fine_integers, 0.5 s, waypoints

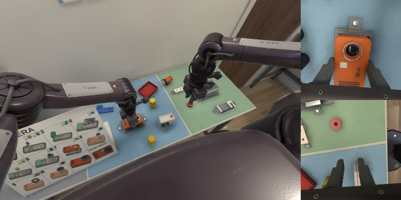R 362 -361 166, 0 0 -100, -99 13 0, 25. L 433 -73 42, 0 0 -100, -100 5 0, 57. Base. Camera 119 -34 718, 49 -23 -84, -43 -90 0
36208,-36075,16595,20680,-23610,3,2545,43269,-7269,4163,-21673,22687,10,5706,0,0,0

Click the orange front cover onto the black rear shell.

36191,-36088,16573,20666,-23600,20,2545,43283,-7102,4186,-21673,22691,1,4739,-6,2,-2
